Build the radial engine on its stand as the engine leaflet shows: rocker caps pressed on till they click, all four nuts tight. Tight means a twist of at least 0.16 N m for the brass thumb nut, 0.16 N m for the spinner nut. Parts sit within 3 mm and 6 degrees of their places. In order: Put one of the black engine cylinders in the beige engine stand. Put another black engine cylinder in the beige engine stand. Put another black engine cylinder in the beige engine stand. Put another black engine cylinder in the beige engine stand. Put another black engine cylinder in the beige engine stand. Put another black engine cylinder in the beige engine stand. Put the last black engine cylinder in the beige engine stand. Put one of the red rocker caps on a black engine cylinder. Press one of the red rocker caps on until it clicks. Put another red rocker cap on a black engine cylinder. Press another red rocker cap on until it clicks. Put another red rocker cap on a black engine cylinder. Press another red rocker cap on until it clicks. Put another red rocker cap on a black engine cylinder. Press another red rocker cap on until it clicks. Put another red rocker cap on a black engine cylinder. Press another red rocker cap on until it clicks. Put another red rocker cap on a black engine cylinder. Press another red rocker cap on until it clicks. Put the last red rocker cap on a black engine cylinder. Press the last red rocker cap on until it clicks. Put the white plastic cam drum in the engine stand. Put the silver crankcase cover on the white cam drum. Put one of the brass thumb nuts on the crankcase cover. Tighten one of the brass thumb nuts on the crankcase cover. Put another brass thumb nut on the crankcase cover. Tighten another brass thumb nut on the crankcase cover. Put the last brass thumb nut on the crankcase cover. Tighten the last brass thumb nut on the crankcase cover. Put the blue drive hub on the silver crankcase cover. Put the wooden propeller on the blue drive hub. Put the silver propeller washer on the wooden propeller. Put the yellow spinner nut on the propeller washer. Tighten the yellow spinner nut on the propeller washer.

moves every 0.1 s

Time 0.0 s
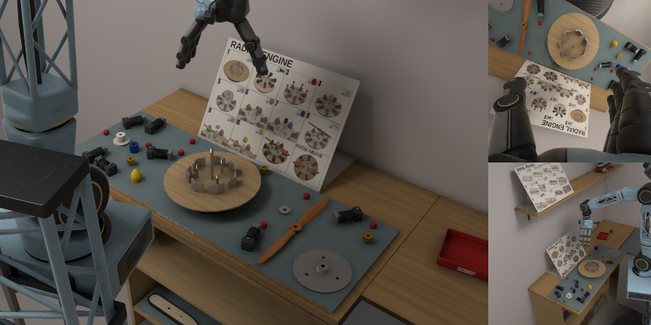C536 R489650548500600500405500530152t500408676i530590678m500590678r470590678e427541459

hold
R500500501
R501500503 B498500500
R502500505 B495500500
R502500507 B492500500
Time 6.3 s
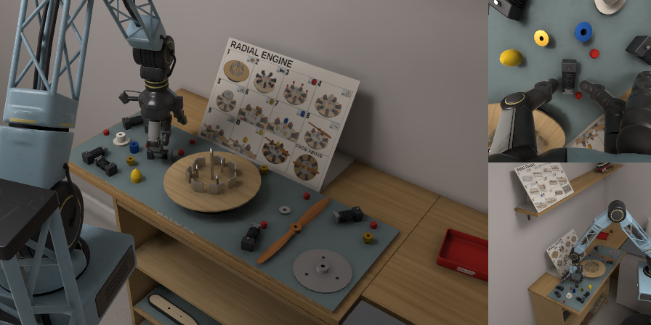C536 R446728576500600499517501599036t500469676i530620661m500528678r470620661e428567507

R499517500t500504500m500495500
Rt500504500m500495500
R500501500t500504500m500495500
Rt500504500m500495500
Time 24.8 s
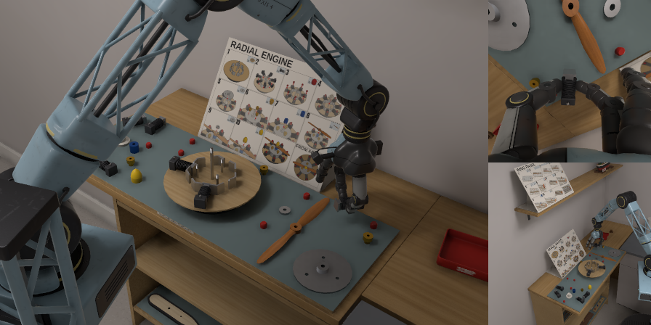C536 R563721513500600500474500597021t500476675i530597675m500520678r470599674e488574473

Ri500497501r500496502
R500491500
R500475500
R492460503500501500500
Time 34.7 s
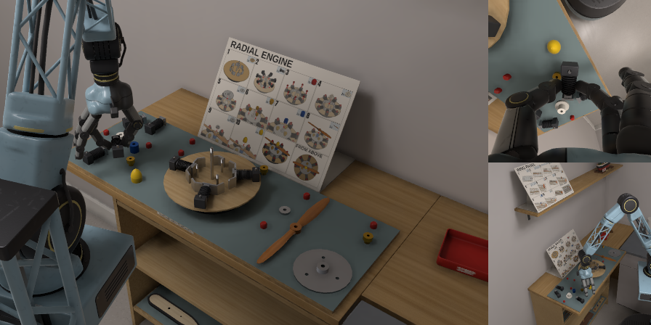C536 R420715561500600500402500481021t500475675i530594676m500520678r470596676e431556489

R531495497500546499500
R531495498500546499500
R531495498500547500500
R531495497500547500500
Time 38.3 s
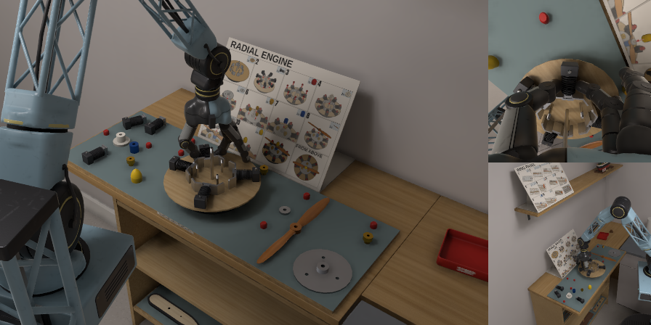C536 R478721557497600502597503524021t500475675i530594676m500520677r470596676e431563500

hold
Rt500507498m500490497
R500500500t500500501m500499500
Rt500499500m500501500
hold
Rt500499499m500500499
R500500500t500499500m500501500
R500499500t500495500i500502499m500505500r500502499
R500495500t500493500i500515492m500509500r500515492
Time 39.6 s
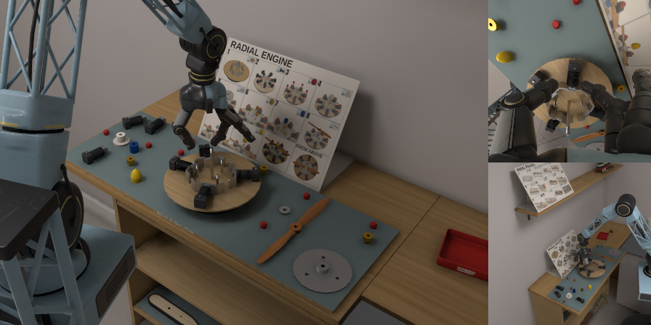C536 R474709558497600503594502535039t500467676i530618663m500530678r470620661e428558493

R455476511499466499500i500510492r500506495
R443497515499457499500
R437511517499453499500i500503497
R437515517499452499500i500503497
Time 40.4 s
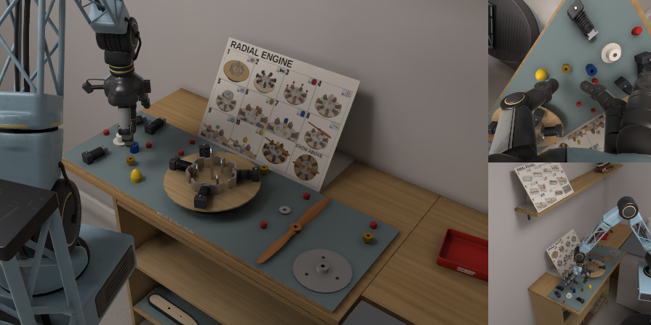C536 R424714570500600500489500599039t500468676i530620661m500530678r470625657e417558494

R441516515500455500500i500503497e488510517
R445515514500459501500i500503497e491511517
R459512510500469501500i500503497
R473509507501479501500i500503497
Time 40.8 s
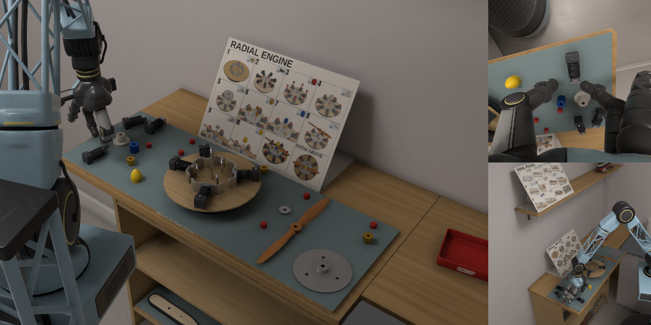C536 R403720576501600499439501579039t500468676i530618663m500530678r470625657e412562501

R486505504501490501500i500503497
hold
hold
hold
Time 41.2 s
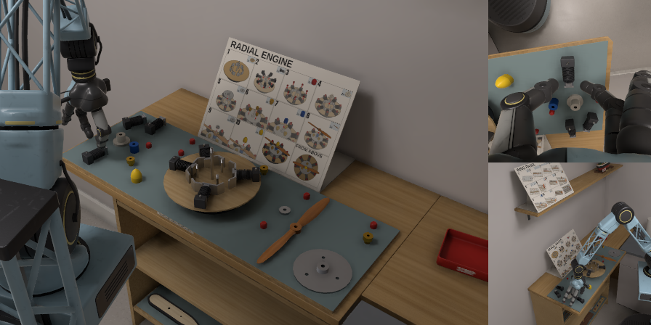C536 R401721576500600500435500576039t500468676i530616665m500530678r470625657e412563503

Ri500506495
hold
R500506499
R500517498i500505496
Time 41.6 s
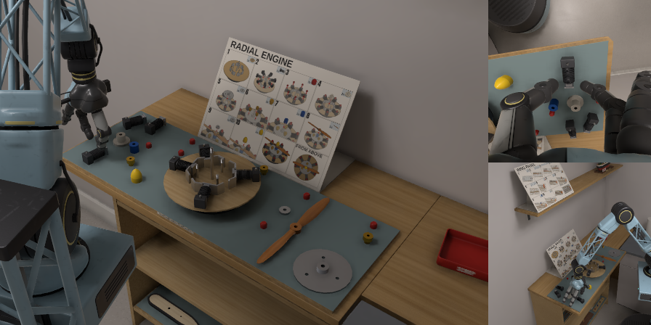C536 R401723576500600500435500576039t500468676i530618663m500530678r470625657e412564503

R501524498t500503500i500507494m500497500
R501524499t500504500m500496500
R500518499t500504500m500496500
Rt500504500i500501499m500496500
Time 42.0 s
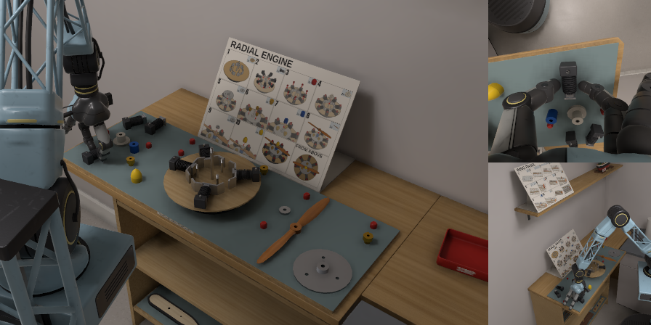C536 R401732575500600500435500576031t500471676i530625657m500526678r470625657e412568509

Rt500504500m500496500
Rt500504500m500496500
Rt500504500m500496500
Rt500504500m500496500
Rt500501499i500499501m500497499r500499501
Rt500503499i500496504m500495498r500493506
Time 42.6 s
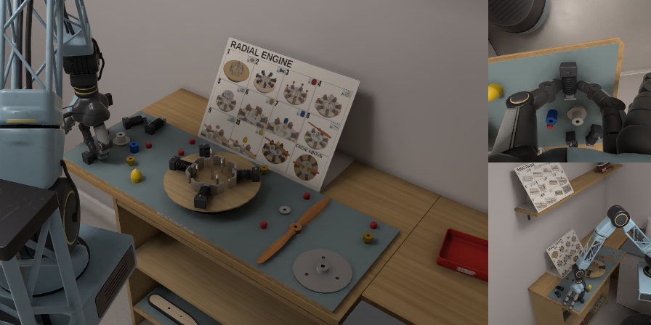C536 R401731575500600500435500576024t500475676i530624657m500523678r470624657e412568509

Ri500493506
R500498500t500506498i500493506m500491497r500492506
R500495500t500511496i500493505m500484494r500492506
R500489500t500512496i500493505m500481493r500492506
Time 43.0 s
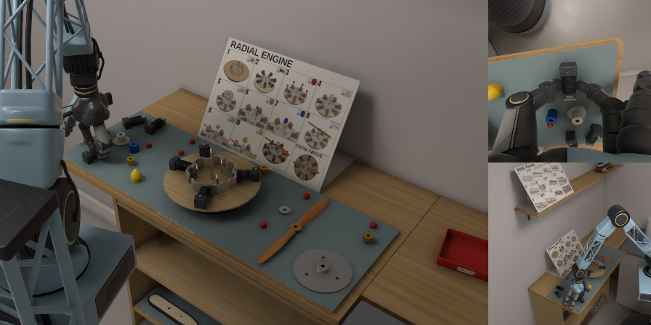C536 R401731576500600500435500576022t500476675i530617664m500521677r470615664e412568509

R501482500t500513496i500493505m500481493r500492505
R501479500i500492505r500492505
R500479500i500492505r500492505
R500486500i500492505r500492505
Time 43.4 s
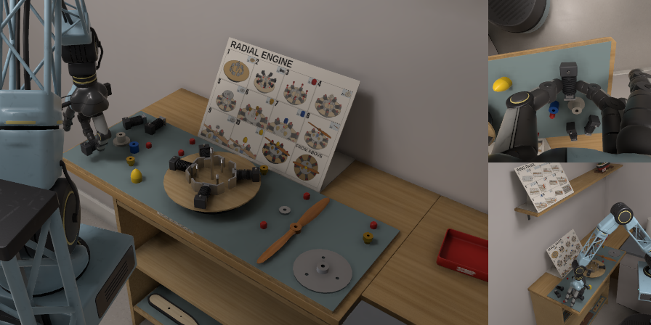C536 R401723575500600500435500576021t500476675i530607670m500521677r470606671e412564503

R500493500i500493504r500492504
hold
Ri500496502r500496502
Ri500497501r500496502
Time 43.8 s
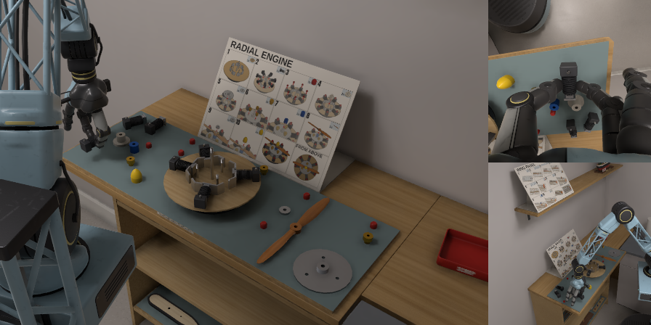C536 R401721575500600500435500576021t500476675i530600674m500521677r470597675e412563502

R507498495500501500500
R519495486500503500500i500497501
R533492476500505500500i500496501r500499500
R545489468500507500500
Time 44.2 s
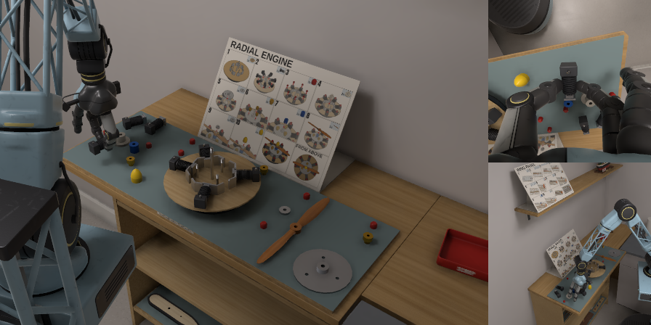C536 R411719568500600500439500579021t500476675i530595676m500521677r470594677e415560498

R550488464500508500500
R552487462499508500500
R552487461499507500500
R553488462499507500500
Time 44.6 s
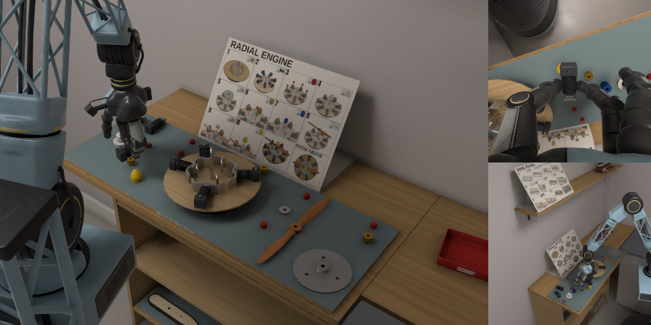C536 R433714553500600501448499585021t500476675i530594676m500521677r470594676e423553485

R553488462499508500500
R552488462499508500500
R551489463499508500500
R548492465499507499500
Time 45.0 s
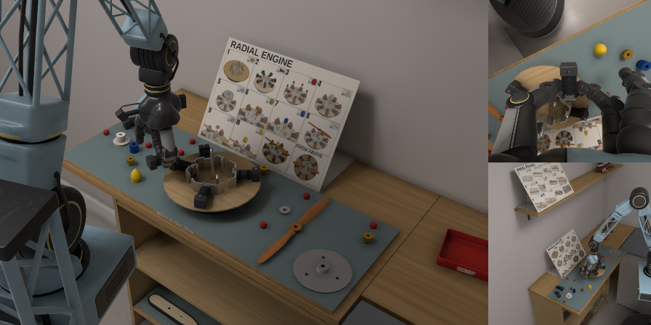C536 R455709537499600501458499591021t500476675i530594676m500521677r470594676e429549472

R540499471499506499500
R526507481499504499500
R514509491
R505506497
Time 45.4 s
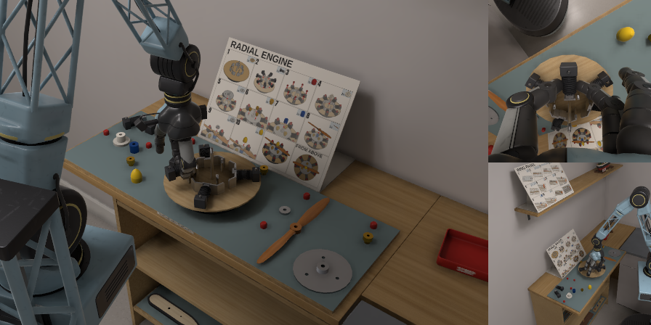C536 R465711530500600500463500593021t500476675i530594676m500521677r470594676e433548469

R501501499500500500500
hold
hold
hold
R500503500500500501500
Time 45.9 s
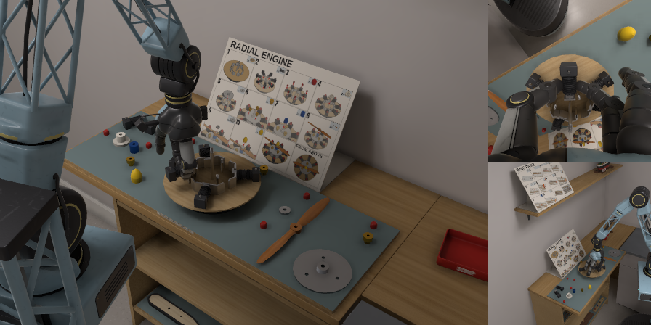C536 R465711530500600500463500593021t500476675i530594676m500521677r470594676e433549470

R500505499500500503500
R500505500
R500504500
R499505500
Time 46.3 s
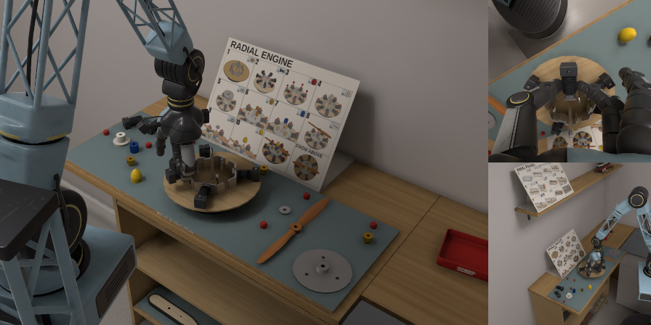C536 R465713530497600500463499593021t500476675i530594676m500521677r470594676e436549471

R500508499
R501514499
R500518500
R500515501
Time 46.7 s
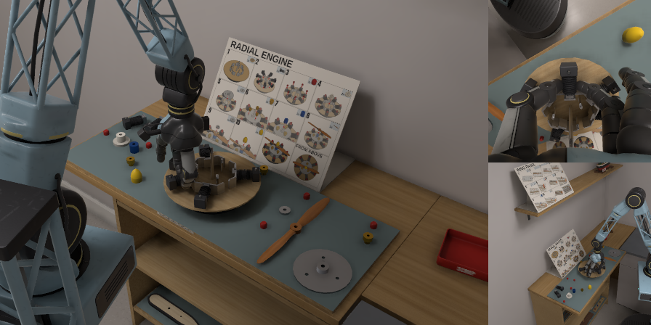C536 R465719530497600500463499593021t500477675i530594676m500521677r470594676e438552476

R500508500
R500502500
hold
R500501500
hold
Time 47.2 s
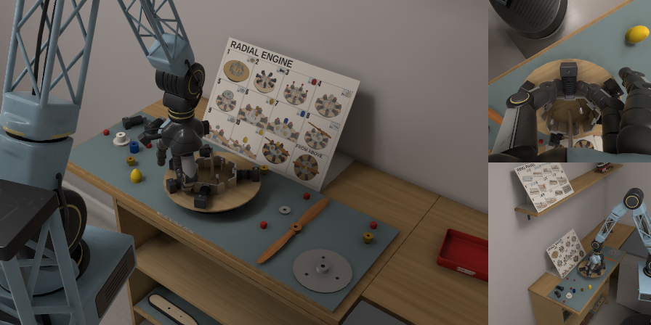C536 R465721530497600500463499593021t500477675i530594676m500521677r470594676e439552477

Rt500509497m500486495
R500500500t500503499m500495499
Rt500499500m500501500
hold
R500500500t500499500
Rt500499500m500501500
Rt500497500i500504498m500503500r500504498
R500499500t500493500i500512494m500507500r500513494
R500496500t500497500i500514493m500502500r500515492
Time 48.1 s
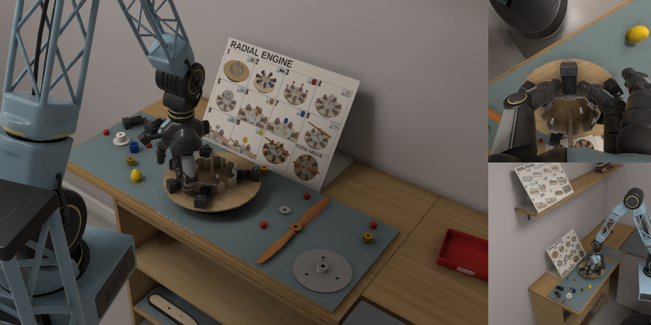C536 R465720530497600500463499593033t500471676i530601673m500527678r470602673e439552477

R500486500t500498500i500515491m500502500r500516490
R499475502i500514491r500515489
R495464510i500512492r500513490
R490461521i500509494r500509493
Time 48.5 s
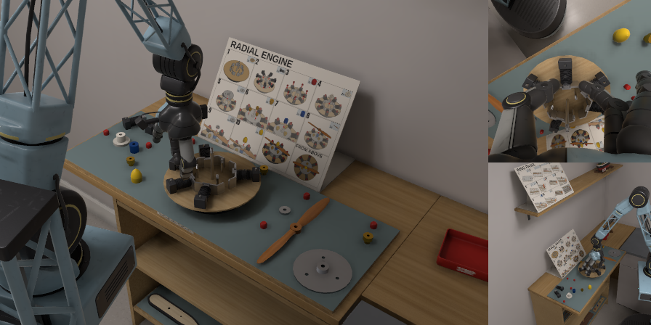C536 R464711531497600500463499593034t500470676i530616663m500527678r470618662e434549470

R482473537i500508494r500506496
R476490549499500499500r500504497
R474505556
R473511556500500499500e494515542
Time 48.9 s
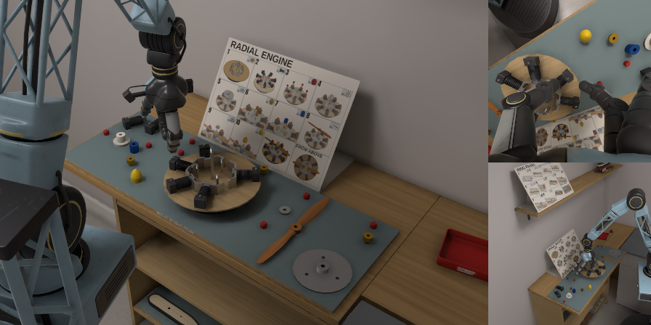C536 R455705550498600499463500593034t500470676i530624657m500527678r470624657e431550476

R473513555501500499500
R473513555501499499500
R473513555501499499500
R474513555
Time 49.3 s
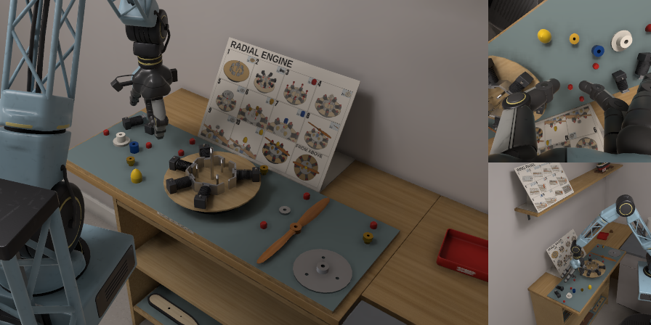C536 R442710576500600499462501593034t500470676i530625657m500527678r470625657e428559494

R473513555
R474513556
R474513555
R474512554
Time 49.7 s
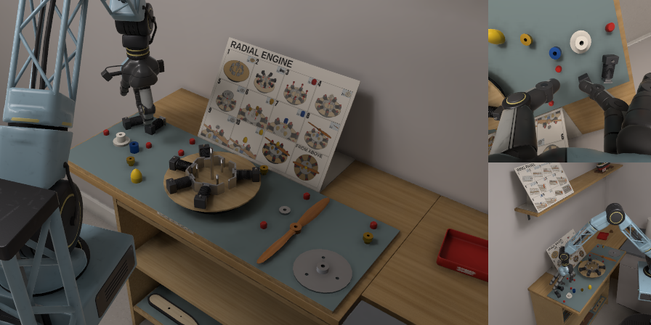C536 R431716599500600499462501593034t500470676i530624657m500527678r470625657e424570511

R475512551
R478511546
R483510535
R489508524
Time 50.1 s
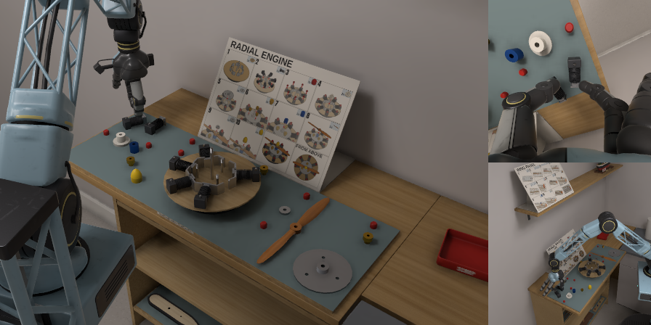C536 R422720617500600499462501593034t500470676i530624657m500527678r470625657e420582524

R495504512
R499501504
R501500500501499500500
hold
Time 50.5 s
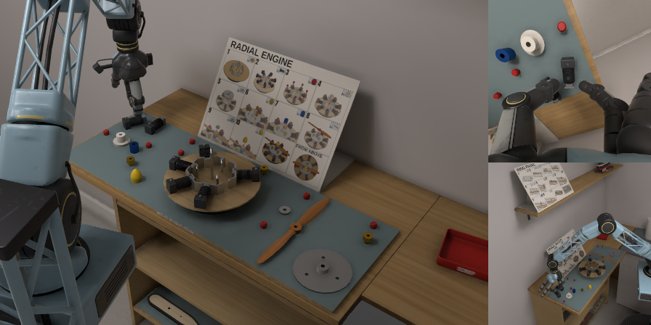C536 R421721619500600500461500592034t500470676i530624657m500527678r470625657e419584526

hold
R500511499
R501521498t500501500m500499500
R501526499t500504500m500496500
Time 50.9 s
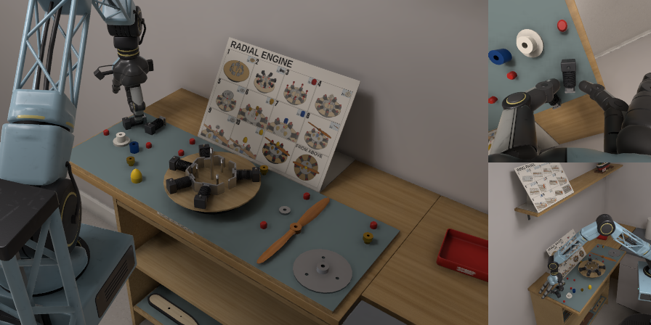C536 R421727618500600500461500592033t500471676i530624657m500527678r470625657e419586527

R500522500
R500513499t500504500m500496500
R500504500t500504500m500496500
Rt500504500m500496500
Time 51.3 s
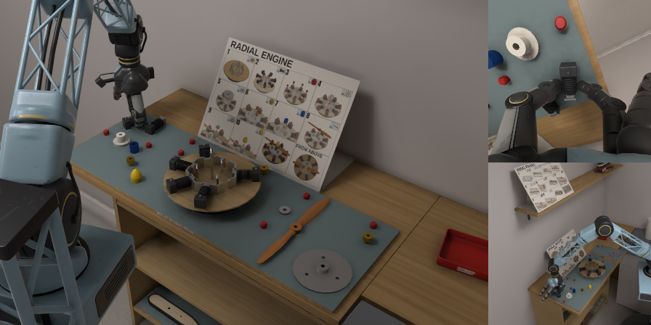C536 R421732618500600500461500592025t500475676i530624657m500523678r470625657e419589530

Rt500501500m500499500
Rt500502499i500498502m500496498r500496504
Ri500495504r500493506
Rt500503499i500494505m500494498r500493506
Rm500495499
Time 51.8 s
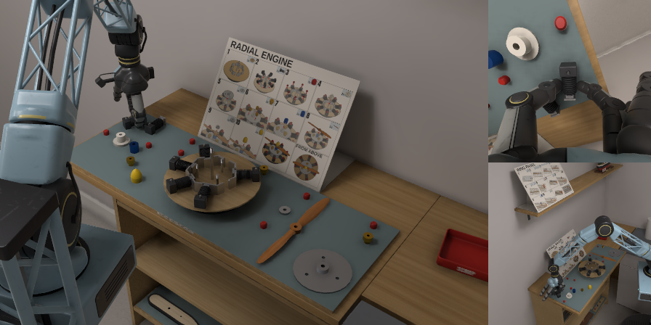C536 R421732618500600500461500592024t500475676i530620661m500522677r470619662e419589529

Rt500505499i500495504m500494499r500496503
R500496500t500509497i500494504m500488496r500496503
R500492500t500513496i500493505m500480493r500494505
R500485500t500513495i500492505m500479492r500492505
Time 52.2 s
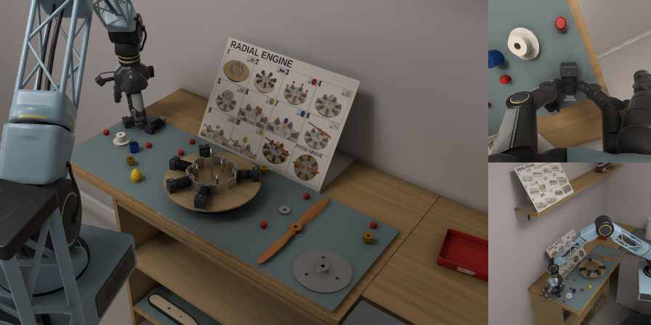C536 R421730618500600500461500592022t500476675i530613666m500521678r470614666e419588529

R500480500i500492505r500492505
R500478500t500513495i500492505r500494504
R500482499i500492505r500492504
R500489500i500492505r500493504
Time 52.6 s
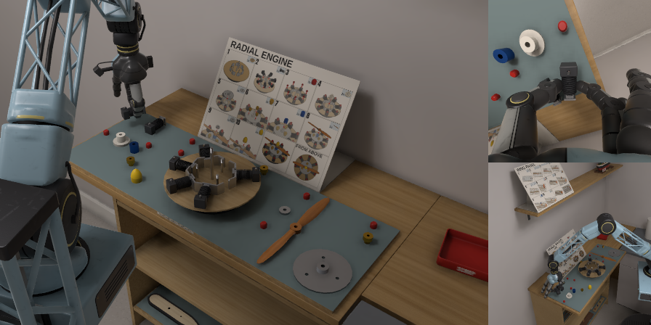C536 R421722618500600500461500592021t500476675i530604672m500521678r470605672e419584525

hold
Ri500496502r500495502
hold
R502498499500501500500
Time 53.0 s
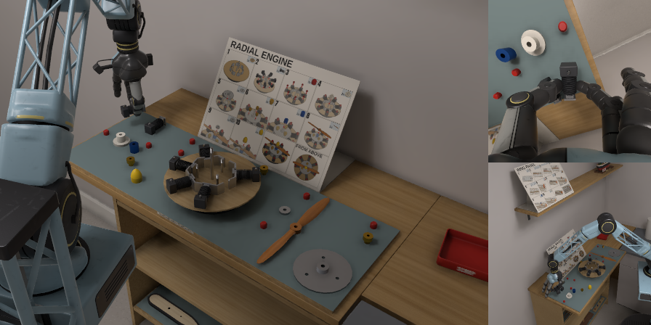C536 R421721618500600500461500592021t500476675i530598676m500521678r470597675e419584525

R508489493500508500500i500499500r500497501
R517480485500518500500
R528478474500530500500i500498500
R537482466500539500500
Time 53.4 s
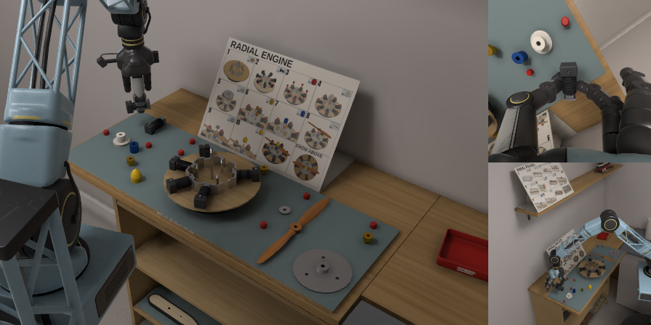C536 R428715612500600500486500599021t500476675i530596676m500521678r470595676e419577520

R541485462500544500500
R542486461500545500500
R542487461499545500500
R543488462499545500500
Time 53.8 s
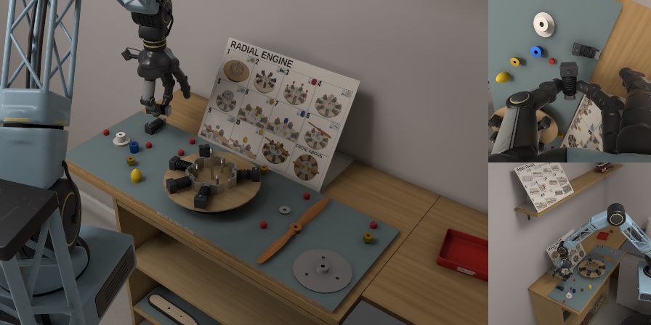C536 R446709596500600501549500587021t500476675i530595676m500521678r470595676e420568509

R543488462499546500500e496486482
R543487461499546500500
R542487461499545500500
R542488461499545499500
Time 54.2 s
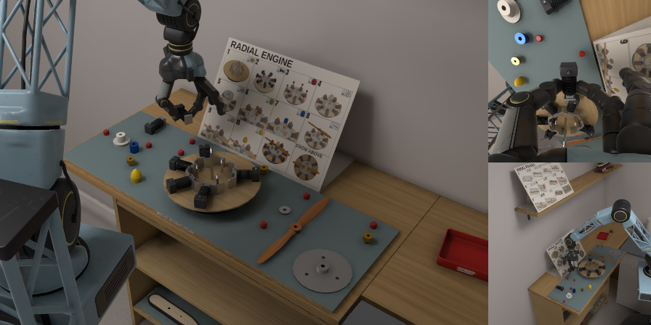C536 R464704580499600500593501537021t500476675i530595676m500521678r470595676e419563502

R542488461499545499500
R542488462500545499500
R543491462500545500500
R541497462499544500500
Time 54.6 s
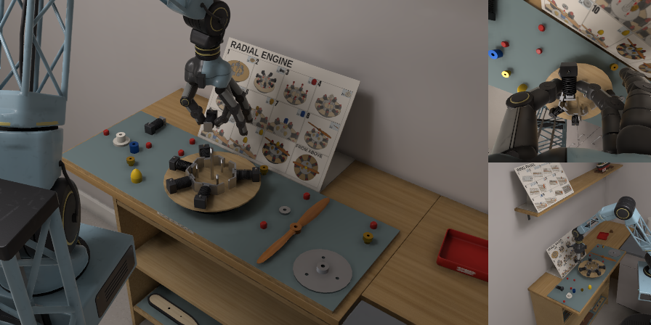C536 R482699564499600501596501471021t500476675i530595676m500521678r470595676e420559496

R535512468499538500500
R527527476499529499500
R516532486499516499500
R506526494500506499500
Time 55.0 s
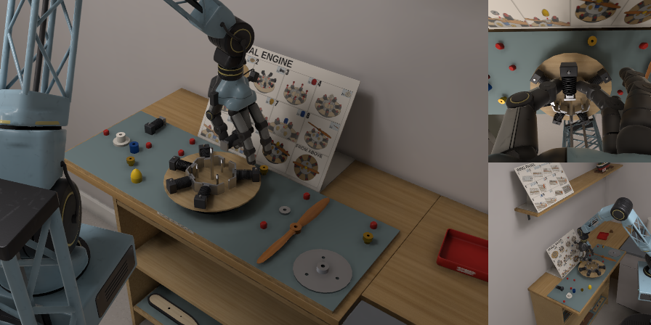C536 R494708553499600500574500433021t500477675i530595676m500521678r470595676e424563502

R501514498
hold
hold
hold
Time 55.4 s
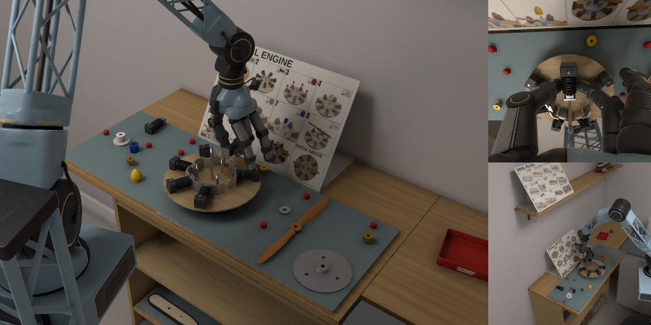C536 R494712553500600500573500432021t500477675i530595676m500521678r470595676e425564503

R499501501501500498500
R499504502501500497500
R499504501501500498500
R500504500
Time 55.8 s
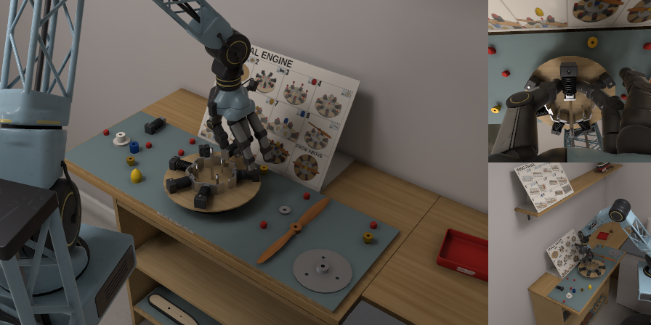C536 R494713554503600501573499432021t500477675i530595676m500521678r470595676e424564504

R501505500
R500508500
R500514500
R500518499
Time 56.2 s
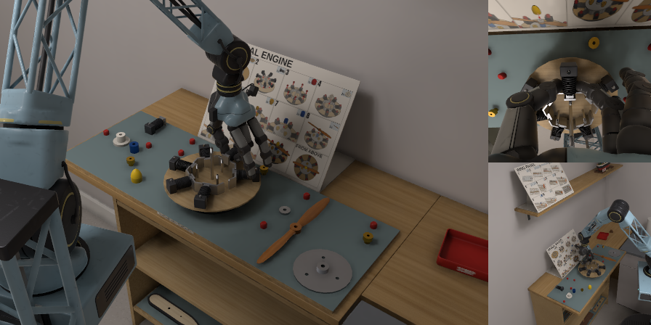C536 R494718553502600501573499432021t500477675i530595676m500521678r470595676e425566506

R500515500
R500508500
R500502500
hold
R500500500
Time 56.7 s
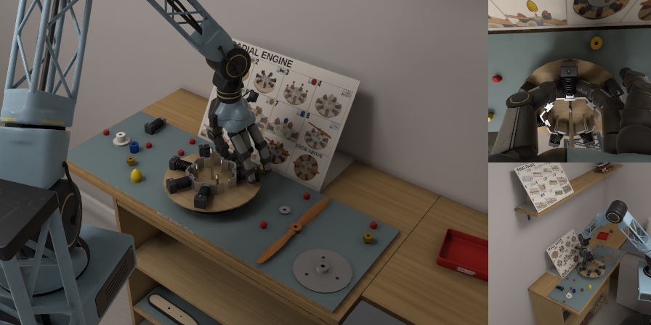C536 R494721553503600501573499432021t500477675i530595676m500521678r470595676e427568508

hold
Rt500510497m500485495
Rt500503499m500495498
Rt500499500m500501500
R500499500
Rt500499500
Rt500499500m500501500
Rt500497500i500502499m500503500r500502499
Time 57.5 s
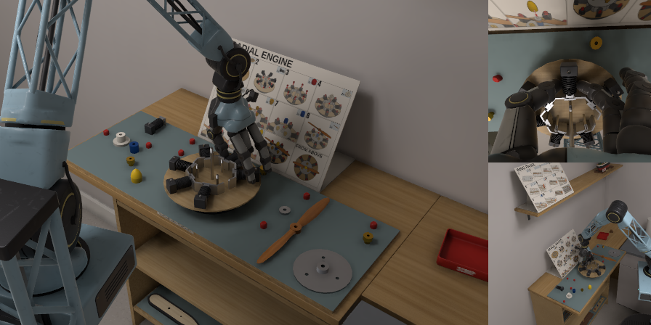C536 R494721553503600501573499432026t500474676i530595676m500524678r470595676e426568508

R500499500t500496500m500504500
R500496500t500497500i500505498m500503500r500505498
R498486501502500497500i500514493r500516491
R495476504503500493500i500517490r500520488
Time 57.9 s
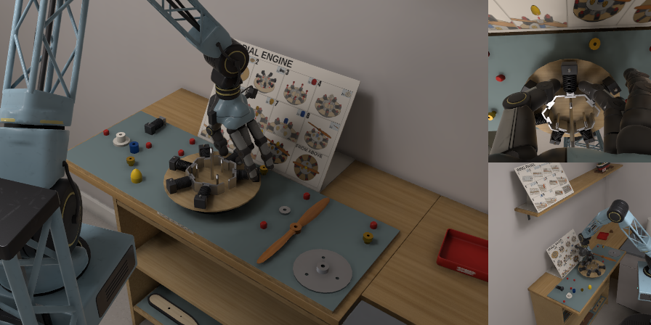C536 R494717554505600503573498432032t500471676i530605671m500527678r470605671e425566506

R483472515504498491500i500516490r500519487
R471477528504497491500i500514490r500514490
R463489539504496492500i500511492
R458501545504496492500i500507494r500505496
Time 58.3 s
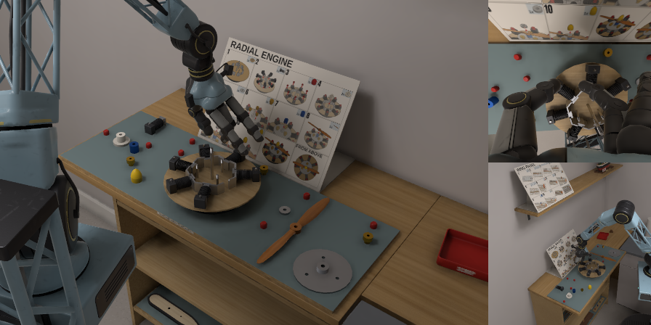C536 R481709566517598510576493435033t500471676i530622659m500527678r470623659e411562501

R455509546504495491500i500504497
R454512547505495491500r500502499
R454511546505495492500i500504496
R456511546505495493500i500503497
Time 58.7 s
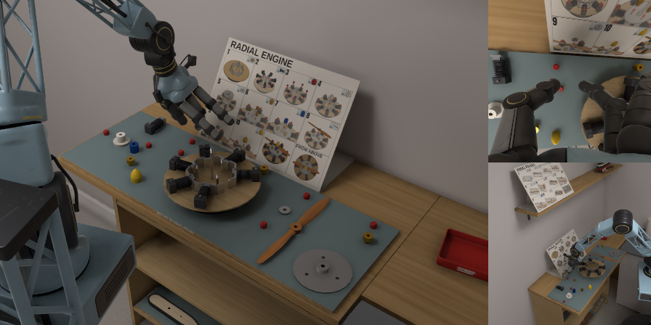C536 R462714586528595517579488440033t500471676i530622659m500527678r470625657e393569507

R455511546504494495500i500503497
R456511546502494498500
R459510544501495499500i500504496
R462510540501495500500
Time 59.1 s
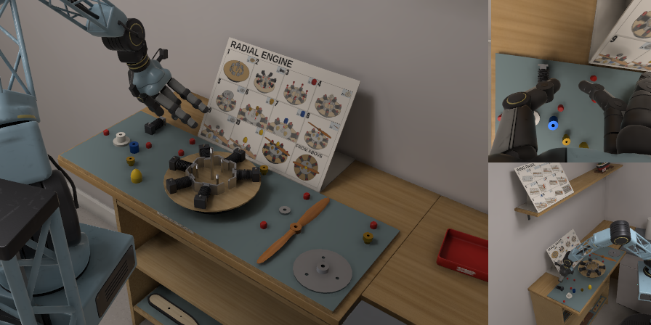C536 R444718605530593521583486445033t500471676i530622659m500527678r470625657e379579514

R469509531501496500500
R480507521501497501500
R491504511i500503497
R498501504
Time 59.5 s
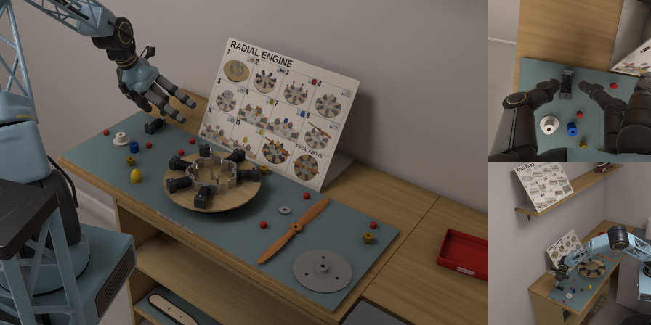C536 R437721613528593523585487448033t500471676i530622660m500527678r470625657e375584518

R500500500
R500500500500500500500i500503497
hold
R500501499
